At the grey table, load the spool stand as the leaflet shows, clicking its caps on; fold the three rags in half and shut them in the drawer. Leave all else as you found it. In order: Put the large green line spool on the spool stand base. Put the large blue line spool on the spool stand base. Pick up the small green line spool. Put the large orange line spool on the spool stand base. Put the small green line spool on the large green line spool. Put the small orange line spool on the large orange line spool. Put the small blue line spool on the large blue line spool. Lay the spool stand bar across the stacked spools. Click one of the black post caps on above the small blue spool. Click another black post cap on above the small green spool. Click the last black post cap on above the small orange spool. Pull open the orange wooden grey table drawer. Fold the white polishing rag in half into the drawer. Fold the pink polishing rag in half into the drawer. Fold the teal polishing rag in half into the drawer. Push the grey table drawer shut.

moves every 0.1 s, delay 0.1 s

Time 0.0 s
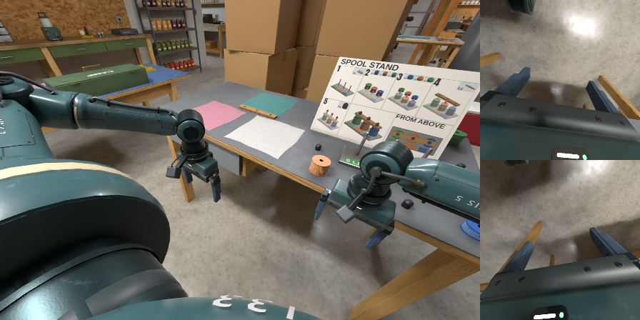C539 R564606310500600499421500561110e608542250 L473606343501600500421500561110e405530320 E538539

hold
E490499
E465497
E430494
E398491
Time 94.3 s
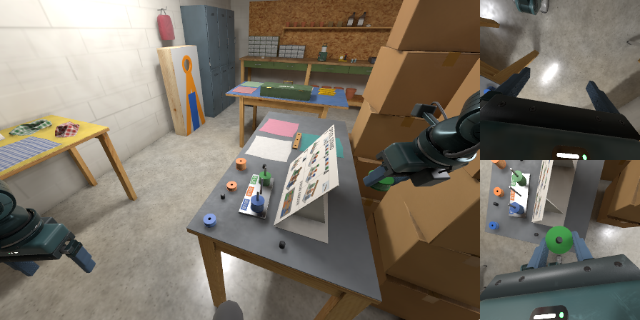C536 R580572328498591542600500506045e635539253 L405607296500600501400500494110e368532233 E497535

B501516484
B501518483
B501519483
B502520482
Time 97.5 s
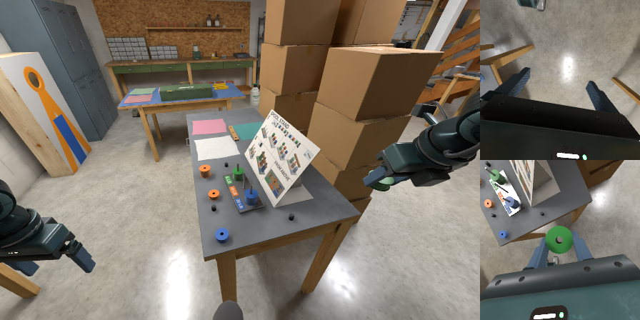C536 R580572328498591542600500506045e633539252 L405607296500600501400500494110e366531235 E497535

B504542459
B504542459
B504543459
B504543459
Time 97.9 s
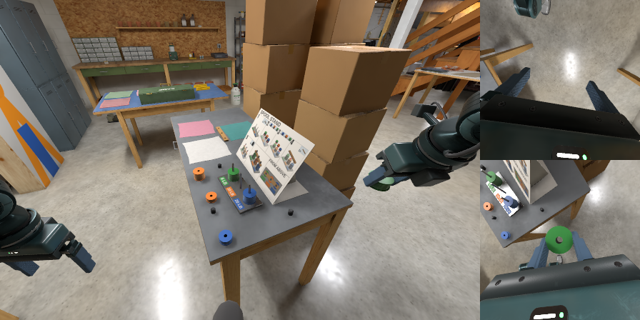C536 R580572328498591542600500506045e635539253 L405607296500600501400500494110e368531233 E497535

B504544458
B504543459
B504544459
B504543459
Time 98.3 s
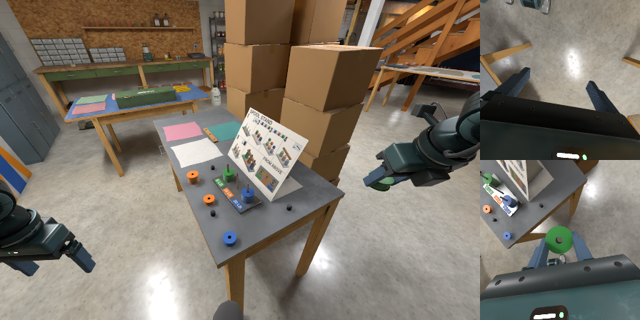C536 R580571328498591542600500506045e633539252 L405607296500600501400500494110e366531235 E497535

B504544458
B504544458
B504543459
B504543458
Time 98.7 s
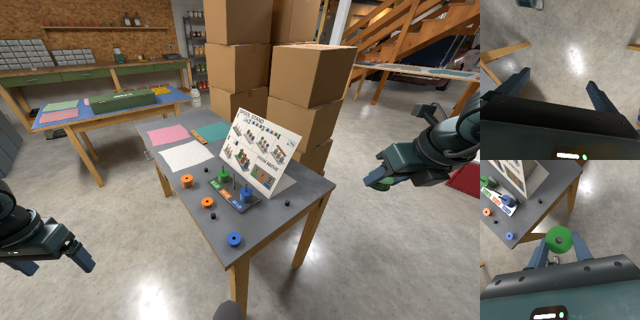C536 R580571328498591542600500506045e635539253 L405607296500600501400500494110e368531233 E497535

B504543459
B504543459
B504543459
B504543459
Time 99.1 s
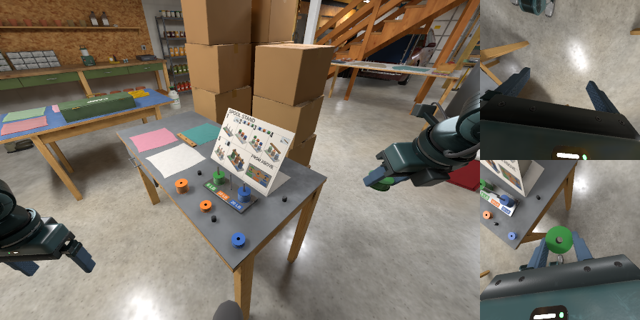C536 R580572328498591542600500506045e635539254 L405607296500600501400500494110e368531233 E497535

B504543459
B504542460
B504542460
B504542460
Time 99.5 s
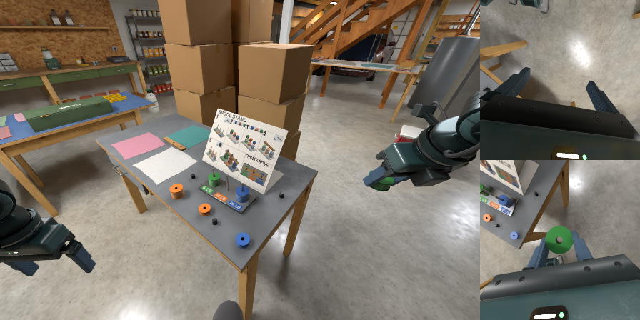C536 R580572328498591542600500506045e633539252 L405607296500600501400500494110e366531235 E497535

B504541461
B504541461
B504540462
B504540462
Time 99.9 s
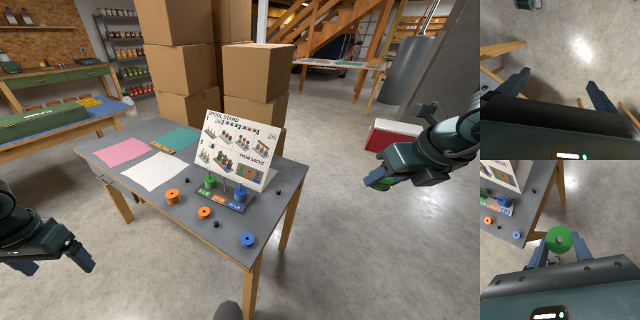C536 R580572328498591542600500506045e633539252 L405607296500600501400500494110e366531235 E497535

B503539463
B503539463
B503538463
B504538464
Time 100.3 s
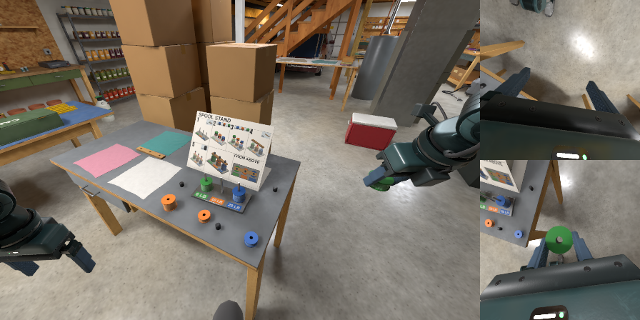C536 R580571328498591542600500506045e633539252 L405607296500600501400500494110e366531235 E497535

B504537465
B503536466
B503535466
B503535467
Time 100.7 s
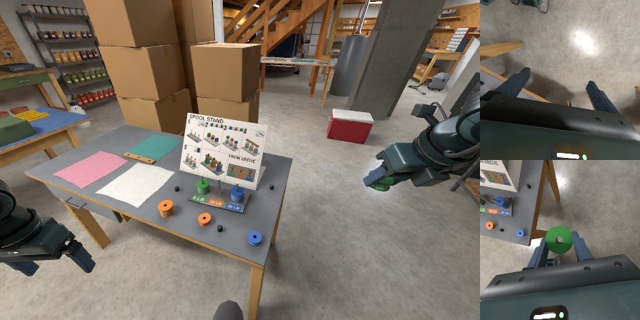C536 R580572328498591542600500506045e633539252 L405607296500600501400500494110e366531235 E497535

B503534467
B503533468
B503532469
B502532471
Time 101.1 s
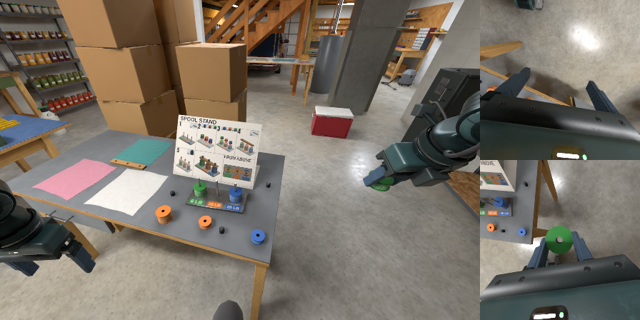C536 R580571328498591542600500506045e633539252 L405607296500600501400500494110e367531235 E497535

B502531471
B502530472
B503528473
B502527474
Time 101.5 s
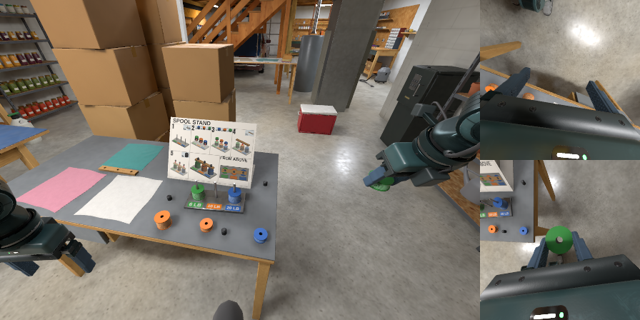C536 R580571328498591542600500506045e635539254 L405607296500600501400501494110e368532233 E497535

B502526474
B502526475
B502525477
B502524478
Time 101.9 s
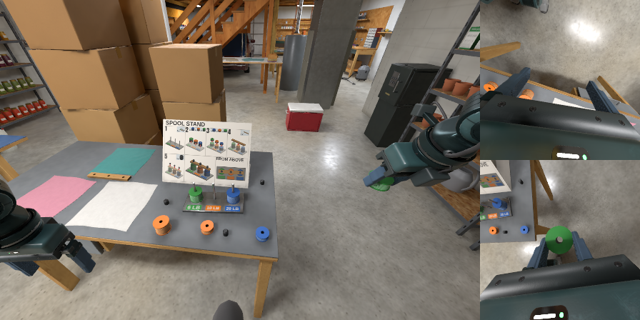C536 R580571328498591542600500506045e635539254 L405607296500600501400500494110e368532233 E497535

B502522479
B502521480
B501520481
B501519482
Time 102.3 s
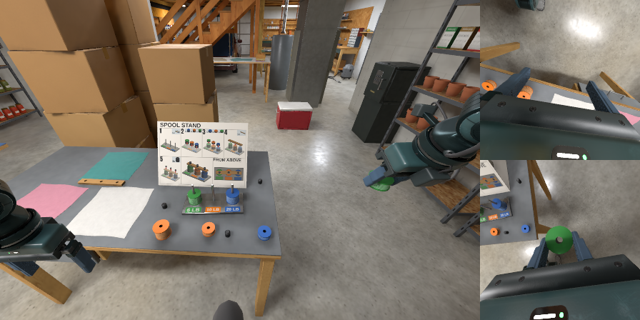C536 R580572328498591542600500506045e635539253 L405607296500600501400500494110e368532233 E497535

B501518483
B501517484
B501516485
B501514486
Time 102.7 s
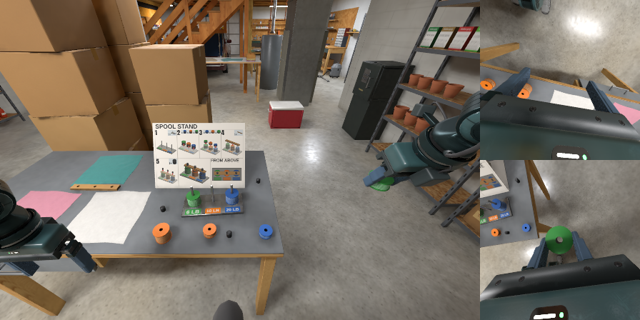C536 R580572328498591542600500506045e635539253 L405607296500600501400500494110e368532233 E497535

B501513487
B501512489
B501511490
B501509491
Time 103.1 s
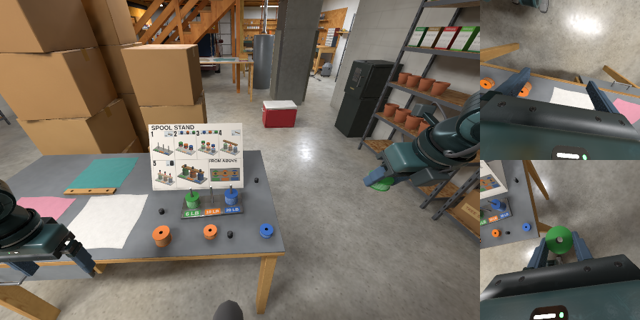C536 R580572328498591542600500506045e635539253 L405607296500600501400500494110e368532233 E497535

B501508492
B500506494
B500505495
B500504496
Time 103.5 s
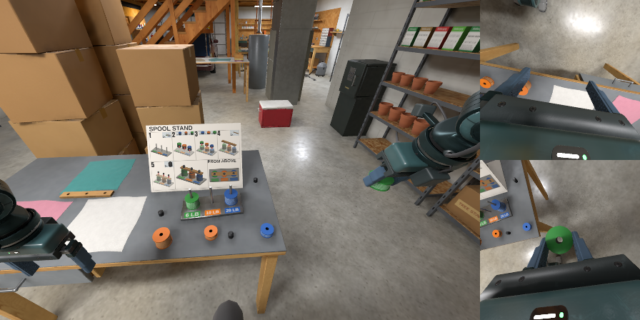C536 R580572328498591542600500506045e635539253 L405607296500600501400500494110e368532233 E497535

B500504497
hold
B501501499
B505504500
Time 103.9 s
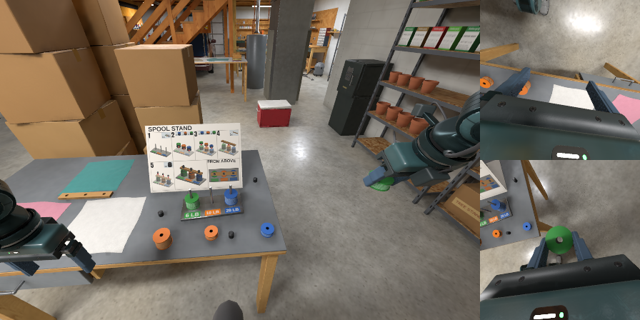C536 R580571328498591542600500506045e635539254 L405607296500600501400501494110e368532233 E497535

B511510500
B518517500
B524523500
B529528500
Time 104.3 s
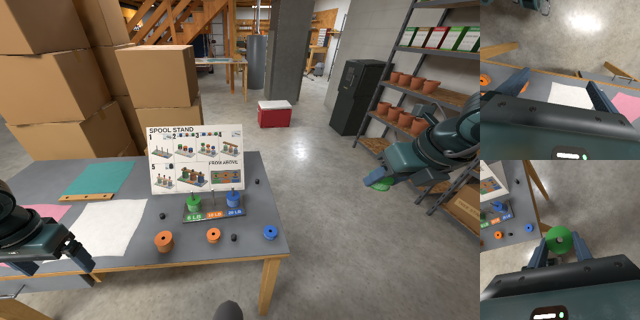C535 R580572328497590542600500506045e634539254 L405607296500600501400500494110e368532233 E497535

B533531500
B537534500
B539536500
B539537500
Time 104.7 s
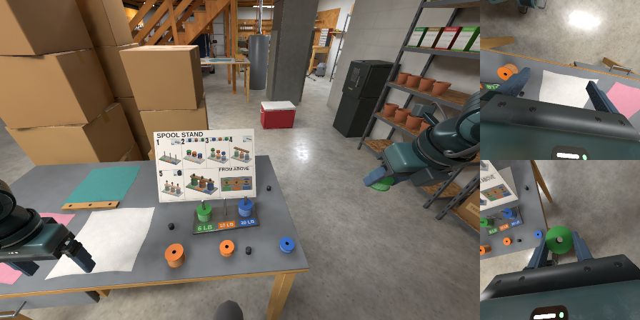C536 R580572328498591542600500506045e634539254 L405607296500600501400500494110e368532233 E497535

B539537500
B538536500
B536534500
B532530500
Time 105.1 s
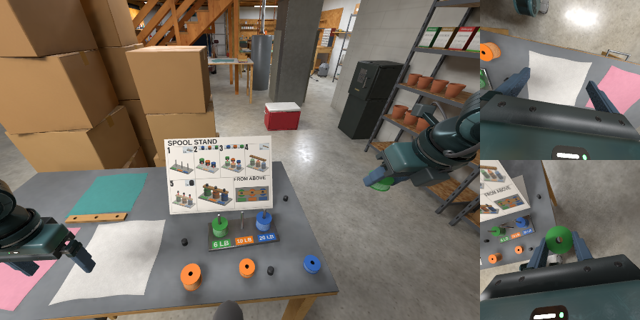C536 R580571328498591542600500506045e635539254 L405607296500600501400501494110e368532233 E497535

B528526500
B522521500
B516516500
B510509500
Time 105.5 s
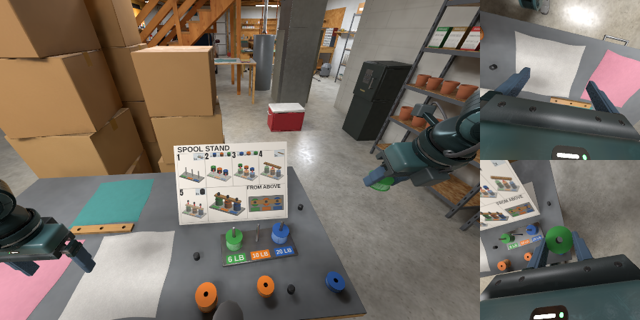C536 R580572328498591542600500506045e635539253 L405607296501600501400501494110e368532233 E497535

hold
hold
hold
hold
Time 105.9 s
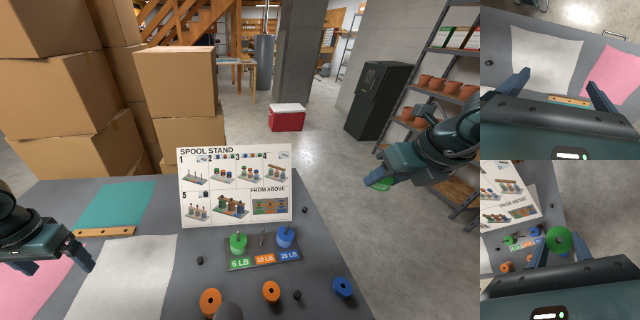C536 R580572328498591542600500506045e634539253 L405607296500600501400500494110e368532233 E497535

hold
hold
hold
E501504
E504522
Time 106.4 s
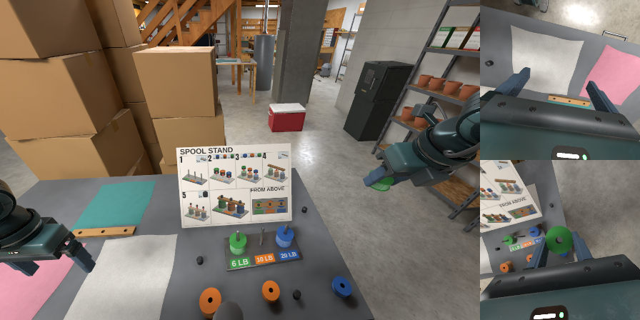C536 R580572328498591542600500506045e635539254 L405607296500600501400500494110e368532233 E497535

E509545
E512561
E511555
hold
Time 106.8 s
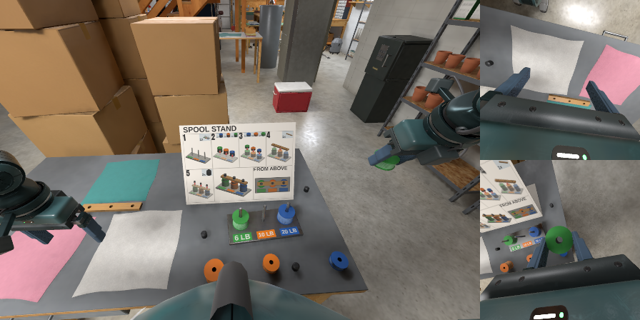C545 R584568327499591542600500502045e635535251 L407603301500600501400500498110e368528240 E499545

hold
hold
hold
hold
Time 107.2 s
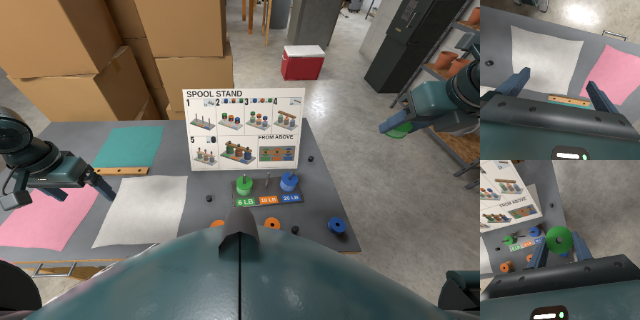C550 R586566326500591542600500501045e636533249 L408602304500600501400500500110e368526243 E500550

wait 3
L500501499
L501502499500500499500
L502504498500499497500
L503506498500499496500
